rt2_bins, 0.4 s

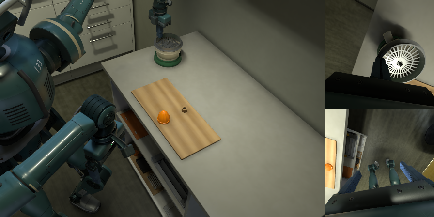R 414 -42 243, 0 0 -100, 0 -100 0, 110. L 171 746 114, 1 0 -100, 94 -34 1, 3. Base. Camera 722 -364 933, -29 61 -74, 89 45 2

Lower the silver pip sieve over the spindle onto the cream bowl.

0 128 128 128 128 128 128 0 128 127 123 128 128 128 255 128 128 128
